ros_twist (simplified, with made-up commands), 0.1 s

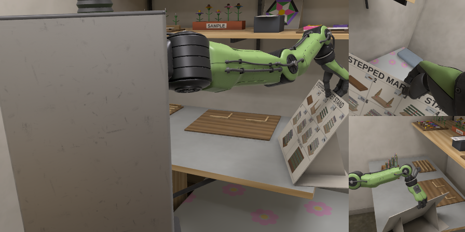R 496 -730 254, 23 9 -97, -24 -96 -14, 0, tips 16 42 124, 23 54 125, 7 53 125, -13 53 121. Base. Camera -620 -85 559, 95 -8 -30, -9 -100 -3

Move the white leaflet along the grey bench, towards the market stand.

twist: {linear: {x: 0.001, y: 0.001, z: 0.051}, angular: {x: 0.00, y: 0.00, z: 0.00}}
gripper: {position: 0.000}
thumb: {thumb_x: 0.000, thumb_y: 0.000, thumb_z: 0.000}
index: {index_x: 0.000, index_y: 0.000, index_z: 0.000}
middle: {middle_x: 0.000, middle_y: 0.000, middle_z: 0.000}
ring: {ring_x: 0.000, ring_y: 0.000, ring_z: 0.000}
cmd_vel: {linear: {x: 0.000, y: 0.000}, angular: {z: 0.00}}
